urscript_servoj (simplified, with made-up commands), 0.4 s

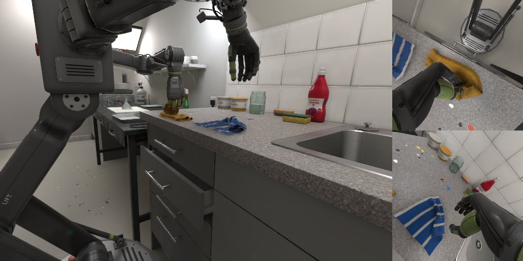R joints 103 75 -86 120 -97 69 -151, 449 -278 1083, 1 0 -100, 94 33 1, 38, tips 15 20 124, 21 74 125, 4 73 126, -12 74 122, -28 76 109. L joints 82 21 -84 109 82 -100 -25, 381 73 961, 27 61 -75, 29 69 66, 3, tips 13 -37 125, 21 -54 126, 4 -56 126, -14 -53 123, -29 -55 111. Torso joints 431. Base. Camera -19 -759 1052, 53 82 -22, 84 -54 2
right: servoj([1.7906, 1.3007, -1.5047, 2.0943, -1.6917, 1.2014, -2.6371])
right: rq_move(153)
right: set_thumb([0.015, 0.020, 0.124])
right: set_index([0.021, 0.074, 0.125])
right: set_middle([0.004, 0.073, 0.126])
right: set_ring([-0.012, 0.074, 0.122])
right: set_little([-0.028, 0.076, 0.109])
left: servoj([1.4362, 0.3605, -1.4621, 1.9087, 1.4291, -1.7396, -0.4433])
left: rq_move(247)
left: set_thumb([0.013, -0.037, 0.125])
left: set_index([0.021, -0.054, 0.126])
left: set_middle([0.004, -0.056, 0.126])
left: set_ring([-0.014, -0.053, 0.123])
left: set_little([-0.029, -0.055, 0.111])
set_torso([0.431])
set_base([0.000, 0.000, 0.0000])

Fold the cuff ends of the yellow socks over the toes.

right: servoj([1.7949, 1.2953, -1.5021, 2.0896, -1.6854, 1.2081, -2.6365])
right: set_thumb([0.015, 0.019, 0.124])
right: set_index([0.021, 0.074, 0.126])
right: set_middle([0.004, 0.073, 0.125])
right: set_little([-0.027, 0.076, 0.109])
left: servoj([1.4652, 0.3091, -1.3718, 1.8537, 1.5354, -1.6952, -0.3397])
left: rq_move(128)
left: set_thumb([0.015, -0.015, 0.125])
left: set_index([0.021, -0.077, 0.125])
left: set_middle([0.004, -0.077, 0.125])
left: set_ring([-0.013, -0.077, 0.122])
left: set_little([-0.027, -0.079, 0.110])
set_torso([0.429])
